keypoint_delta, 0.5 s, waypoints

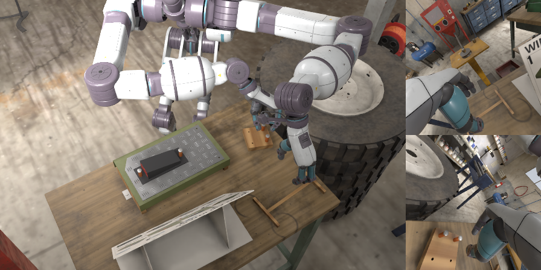R 229 1142 922, 1 94 -35, 98 -7 -16, 16, tips 22 33 153, 23 83 154, 9 55 93. L 271 1049 684, -9 99 15, -52 -17 84, 68, tips 22 -13 153, 33 -102 155, 9 -102 154. Base. Camera 1255, 0 79 61, 100 0 0

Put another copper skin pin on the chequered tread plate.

R512529503510499498502499502t500499500i500500500m500500500 L499501500498499504503501496t500500500i500500500m500500500 B500500500
